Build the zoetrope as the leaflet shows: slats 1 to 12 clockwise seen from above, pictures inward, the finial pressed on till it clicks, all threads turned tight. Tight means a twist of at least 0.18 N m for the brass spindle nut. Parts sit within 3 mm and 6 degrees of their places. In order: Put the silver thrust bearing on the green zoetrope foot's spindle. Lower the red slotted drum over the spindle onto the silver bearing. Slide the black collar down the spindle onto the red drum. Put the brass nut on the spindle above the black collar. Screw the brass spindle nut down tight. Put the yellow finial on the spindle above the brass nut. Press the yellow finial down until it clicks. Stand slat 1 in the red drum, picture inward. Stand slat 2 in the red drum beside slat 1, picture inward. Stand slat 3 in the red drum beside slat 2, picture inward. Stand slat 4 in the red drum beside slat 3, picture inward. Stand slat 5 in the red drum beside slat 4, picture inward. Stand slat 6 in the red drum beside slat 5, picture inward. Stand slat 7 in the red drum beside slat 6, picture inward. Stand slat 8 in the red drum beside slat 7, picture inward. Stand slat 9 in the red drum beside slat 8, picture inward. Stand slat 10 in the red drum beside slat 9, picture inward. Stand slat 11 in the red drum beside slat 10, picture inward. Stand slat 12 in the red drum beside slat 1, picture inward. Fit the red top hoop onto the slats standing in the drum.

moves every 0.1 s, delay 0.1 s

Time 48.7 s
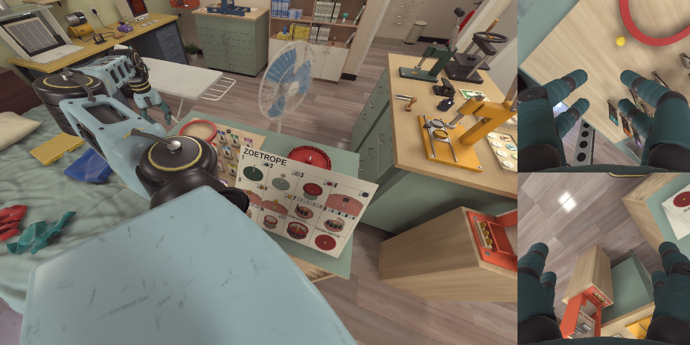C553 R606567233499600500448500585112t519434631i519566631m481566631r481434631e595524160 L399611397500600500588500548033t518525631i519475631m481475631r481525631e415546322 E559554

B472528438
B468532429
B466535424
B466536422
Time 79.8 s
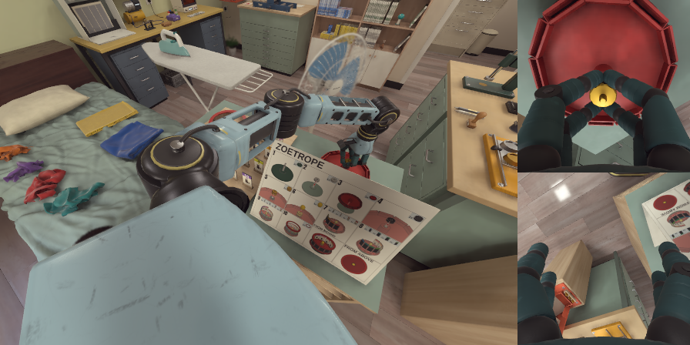C553 R606566233500600500448500585112t519434631i519566631m481566631r481434631e593523159 L587628357500600500479500598000t519506630i519492630m481492630r481506630e513562339 E559554

Lr500499500
L498499500m500501500
hold
Lr500499499
hold
L498499500500501500500t500501500i500500499m500500499
L498499500500518500500m500499500r500501500
L498499500500541500500i500499500
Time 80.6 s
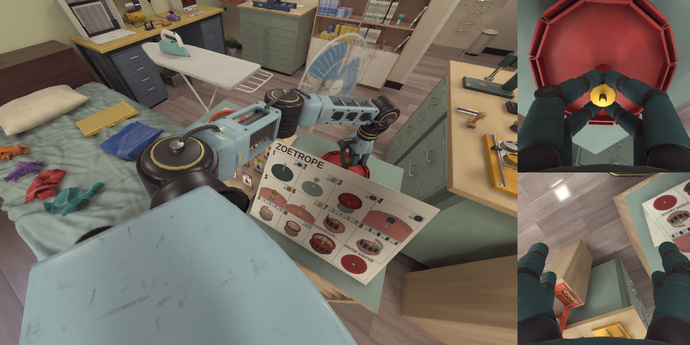C553 R606566233500600500448500585112t519434631i519566631m481566631r481434631e593523159 L587628357500600500480500598000t519507630i519491630m481491630r481506630e513562339 E559554

L498499499500560500500i500501500m500501500r500499500
L498499499500571500500t500496499i500505498m500504498r500495498
L497499499500576500500t500495499i500507498m500505498r500493498
L497499499500578500500i500505498m500504498r500494498
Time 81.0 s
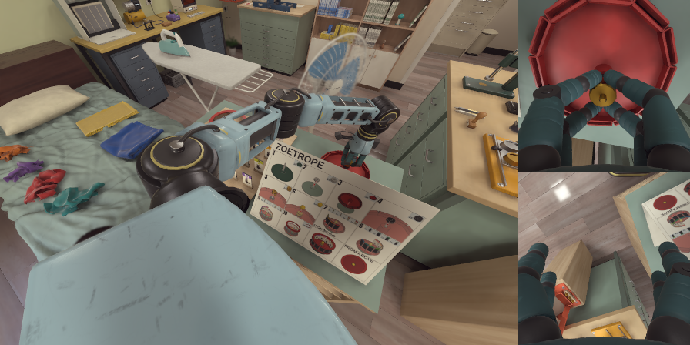C553 R606566233500600500448500585112t519434631i519566631m481566631r481434631e593523159 L587628357500600500538500593000t519507630i519491630m481492630r481507630e513562339 E559554

L497499500500578500500t500498499i500503499m500502499r500496498
L497499500500578500500t500499500i500502500m500501500r500497499
L497499500500578500500i500501500m500499500r500498499
L498499500500579500500t499499500i500500499
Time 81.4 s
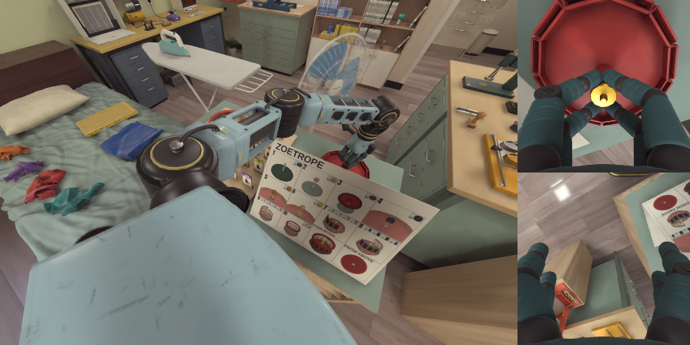C553 R606566233500600500448500585112t519434631i519566631m481566631r481434631e592523159 L587628357500600500593500536000t519506631i519491630m481492630r481508631e513561339 E559554

L498499500500579500500t499499500i500499500m500498501r500498500
L498499500500578500500t499500500r500498500
L498499500500578500500
L498499500500578500500r500498499
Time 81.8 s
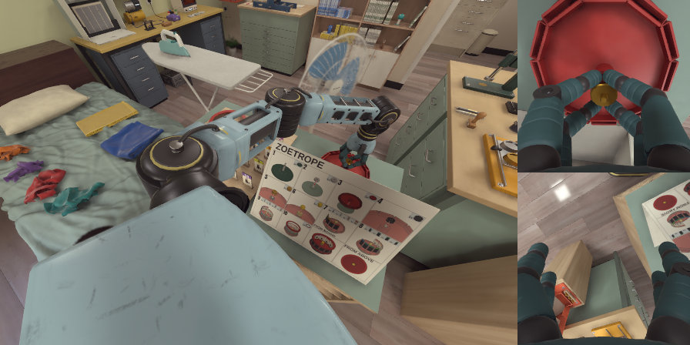C553 R606566233500600500448500585112t519434631i519566631m481566631r481434631e593523159 L587628357500600500590500456000t519507631i519490630m481490630r481509631e513561339 E559554

L498499500500579500500m500499500
L498499500500579500500r500498499
L498499500500578500500
L498499500499578500500
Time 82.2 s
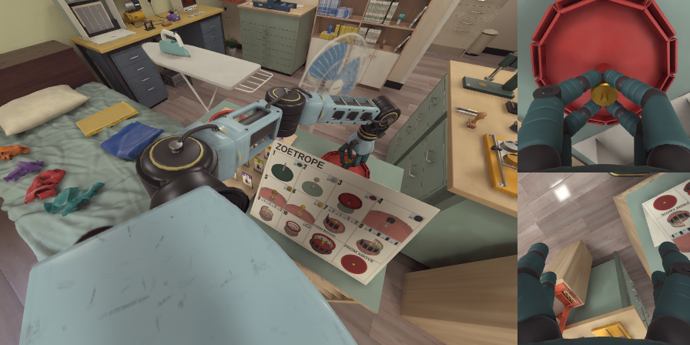C553 R606566233500600500448500585112t519434631i519566631m481566631r481434631e593523159 L587628357500600500528501404001t519507631i519490631m481490631r481509631e513561339 E559554

L498499500499578500500
L497499500499578500500i500499500
L497499500500579500500
L497500500500577500500
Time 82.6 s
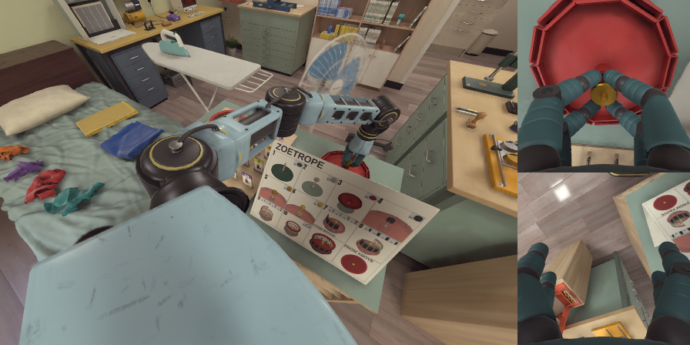C553 R606566233500600500448500585112t519434631i519566631m481566631r481434631e593523159 L587628357500600500449500414001t519507631i519490631m481489631r481509631e513561339 E559554

L498499500500560500500t500502500i500499500m500499500r500500499
L498499500500538500500t500506500i500497500m500497500r500504500
L498499501500519500500t500509500i500496500m500495500r500507500
Li500496500
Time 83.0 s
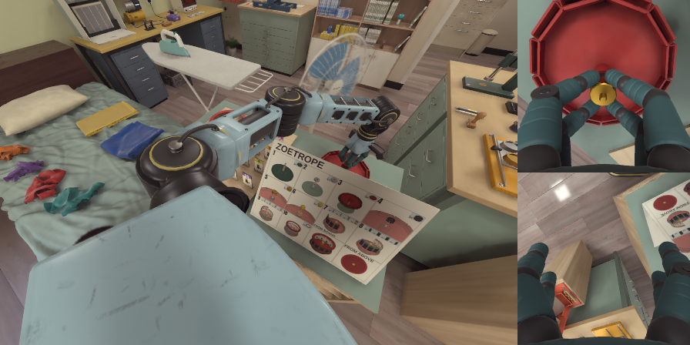C553 R606566233500600500448500585112t519434631i519566631m481566631r481434631e593523159 L587628357500600500409500458007t519510631i519487631m481488631r481511631e513561339 E559554

Lt499506500
Lt499502500r500502500
hold
Lt500499500
hold
L499500499500494500500
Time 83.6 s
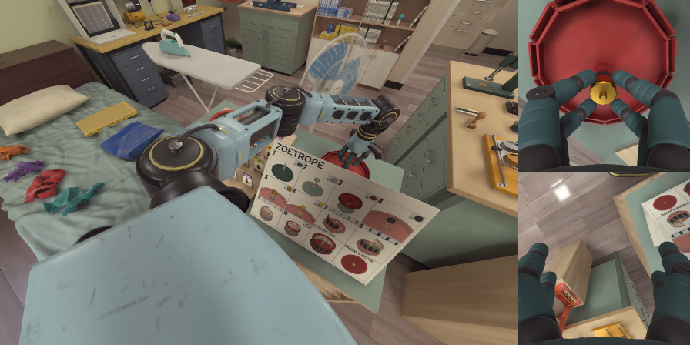C553 R606566233500600500448500585112t519434631i519566631m481566631r481434631e593523159 L587628357500600500407500462016t518516631i519484631m481484631r481516631e513560339 E559554

L499502499500485500500
L499502499500467500500
L499501499500450500500
L499500499500436500500
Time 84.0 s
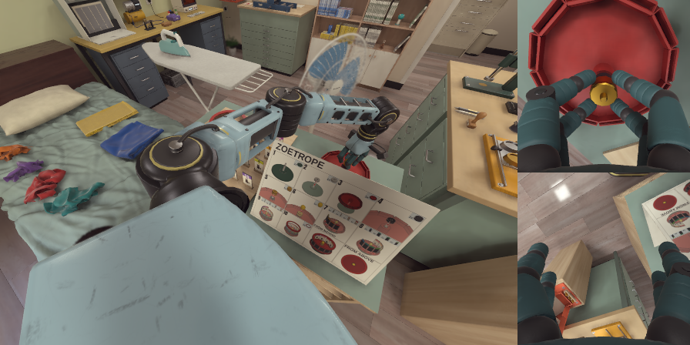C553 R606566233500600500448500585112t519434631i519566631m481566631r481434631e593523159 L587629357500600500417500445016t518516631i519484631m481484631r481516631e513561339 E559554

L499500499500429499500
L499499499500425499500
L499499499500424500500
L498499499500424500500
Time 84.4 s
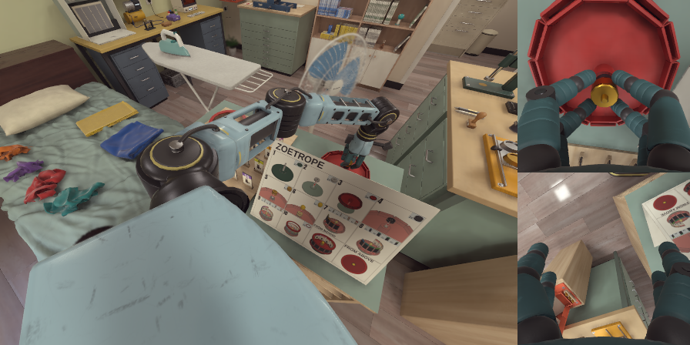C553 R606566233500600500448500585112t519434631i519566631m481566631r481434631e593523159 L587629357500600500476500403016t518516631i519484631m481484631r481516631e513561339 E559554

L498499499500424500500
L499499500501424500500
L499499500501424500500
L499499500500424500500
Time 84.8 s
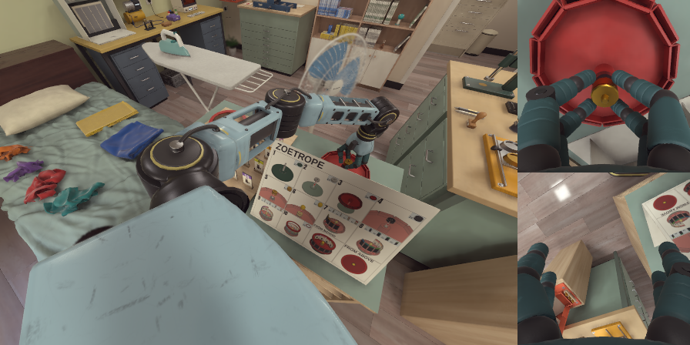C553 R606566233500600500448500585112t519434631i519566631m481566631r481434631e593523159 L587629357500600500553500415016t518516631i519484631m481484631r481516631e513561339 E559554

L499500499500424500500
L499499499500424500500
L499499499500425500500
L498499499501425500500
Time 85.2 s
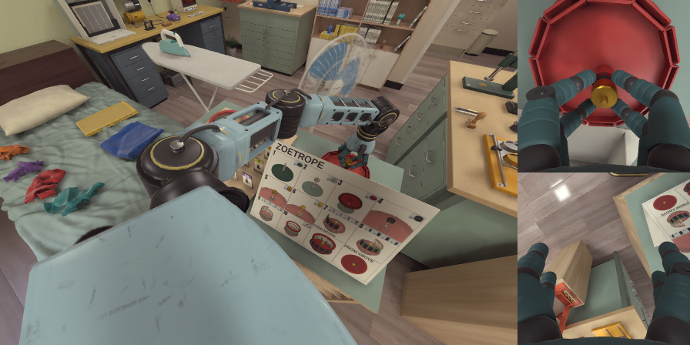C553 R606566233500600500448500585112t519434631i519566631m481566631r481434631e593523159 L587629357500600500598500480016t518516631i519484631m481484631r481516631e513562339 E559554

L498500499500424500500
L498500499500424500500
L499500499500424500500
L499499500500424500500
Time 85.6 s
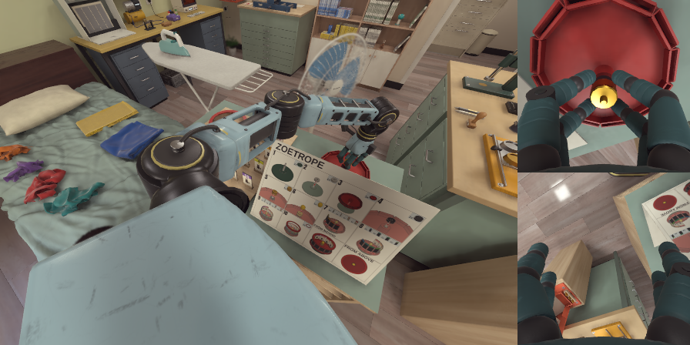C553 R606566233500600500448500585112t519434631i519566631m481566631r481434631e593523159 L587629357500600500583500556016t518516631i519484631m481484631r481516631e513562339 E559554

L499499500500424500500
L498499499500424500500
L498499499500424500500
L498499499500424500500
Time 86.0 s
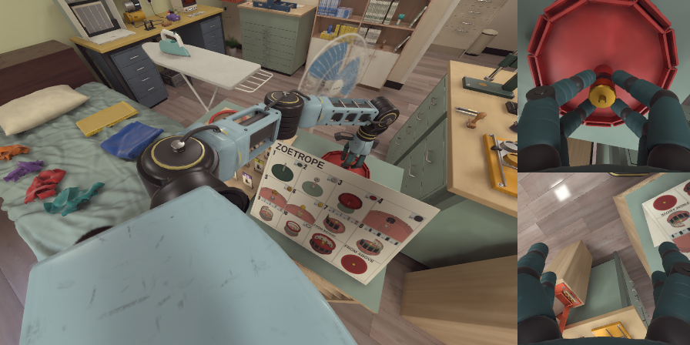C553 R606566233500600500448500585112t519434631i519566631m481566631r481434631e593523159 L587629357500600500517500599016t518516631i519484631m481484631r481516631e513563339 E559554

L499499499500424500500
L499499499500424500500e504498498
L499499500500424500500t500497500i500503500m500503500r500496500
L499499500500424500500t500495500i500504500m500504500r500495500
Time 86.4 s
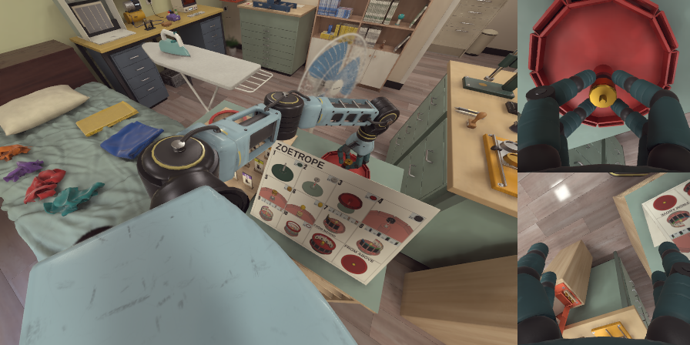C553 R606566233500600500448500585112t519434631i519566631m481566631r481434631e593523159 L587629357500600500441500580015t518516631i519484631m481484631r481516631e513563339 E559554

L498499499500426500500i500504500r500495500
L498500499500443500500t500496500i500504500m500504500r500496500
L498500499500464500500t500497499i500504499m500504499r500495498
Lt500487494i500518492m500518492r500481491
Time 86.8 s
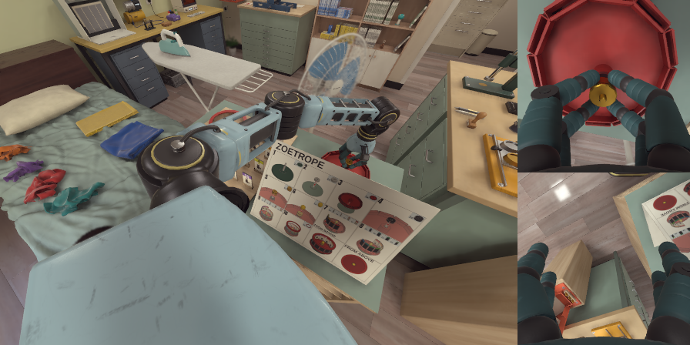C553 R606566233500600500448500585112t519434631i519566631m481566631r481434631e593523159 L587629357500600500402500521006t518511631i519489631m481488631r481510631e513563339 E559554

Lt500483491i500525486m500525486r500475485
L499499500t500489495i500517492m500516492r500484492
Lt500494498i500512495m500509496r500491496
L498498500500502499500t499496499i500508496m500506497r500494497
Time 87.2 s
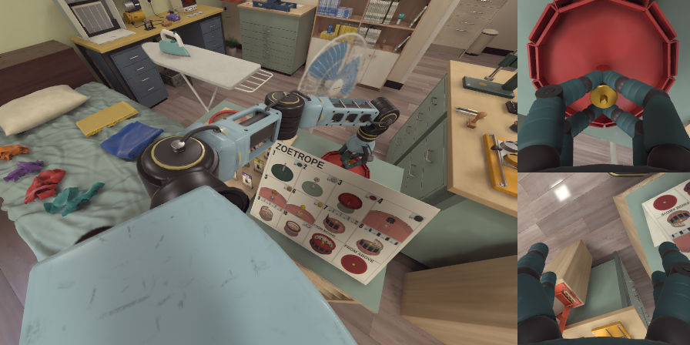C553 R606566233500600500448500585112t519434631i519566631m481566631r481434631e593523159 L587629357499600500401500512000t519505628i519494629m481496628r481503628e513563338 E559554

L498498500500519499500t499497499i500507497m500505498r500495498
L498498500500541500500t499498500i500506498m500503499r500496499
L498498500500560500500t499499500i500505498m500502500r500498499
L498499500500571500500i500504499m500501500
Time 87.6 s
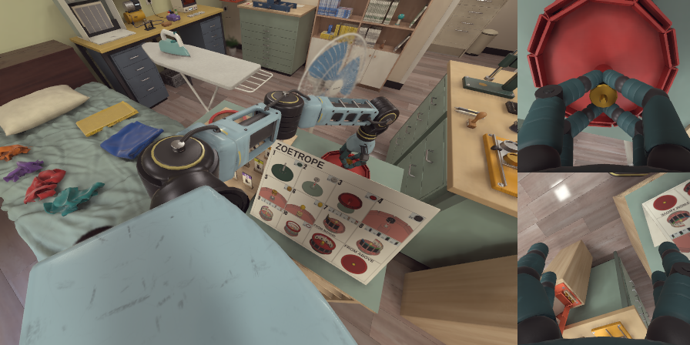C553 R606566233500600500448500585112t519434631i519566631m481566631r481434631e593523159 L587629357500600500406500534000t519506629i519492630m481495629r481504629e513563339 E559554

L498499500500575500500t499500500r500499500
L498499500500577500500i500503499m500501500r500501500
L498499500500578500500t499501500i500503499m500499500
L498499500500578500500i500502499r500502500
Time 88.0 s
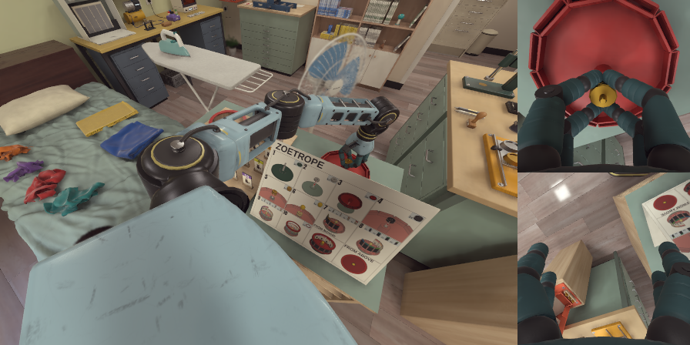C553 R606566233500600500448500585112t519434631i519566631m481566631r481434631e593523159 L587629357500600500458500591000t519506630i519491631m481494630r481505629e513562339 E559554

L498499500500578500500t499501501m500498501r500502501
L498499500500577500500t500501501i500501500
L498499500500577500500
L498499500500578500500
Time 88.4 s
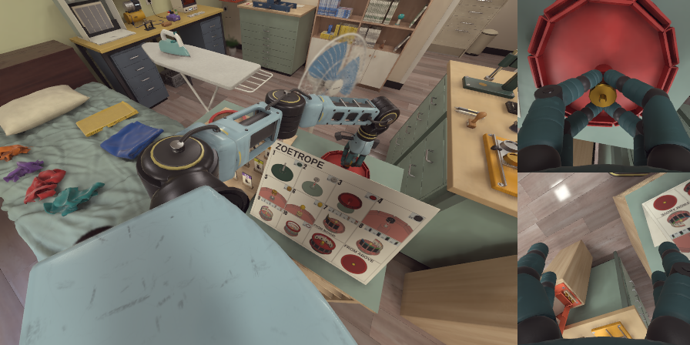C553 R606566233500600500448500585112t519434631i519566631m481566631r481434631e593523159 L587629357500600500538500593001t519508631i519491631m481493630r481507630e513562339 E559554

L498500500500578499500m500499500
L498500500500578499500
L498500500500578499500m500499500
L498499500500578500500
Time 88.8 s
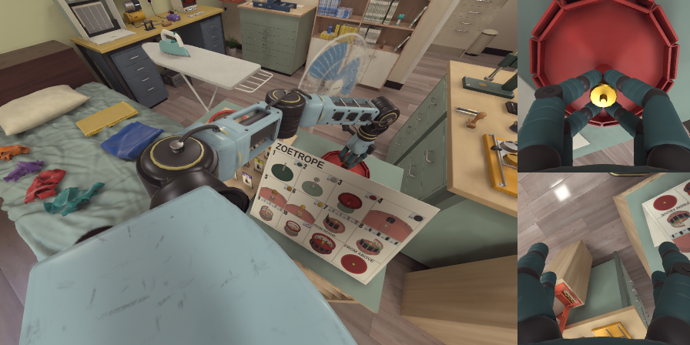C553 R606566233500600500448500585112t519434631i519566631m481566631r481434631e593523159 L587629357500600500594500535001t519508631i519490631m481492630r481508630e513562339 E559554

L498499501500577500500i500501499
L498499501500577500500r500499500
L498500501500577500500
L498500500500578499500i500501500
